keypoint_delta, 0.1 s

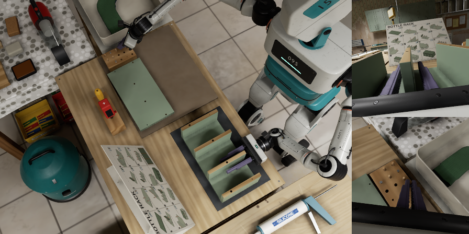R -347 1563 1051, -56 82 15, 27 0 96, 6. L 136 1560 435, -87 -1 -49, -49 0 87, 44. Base. Camera 1628, -4 92 39, 100 5 0

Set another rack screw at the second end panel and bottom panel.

R500500500501500506498500495 L500505500500501500500501500
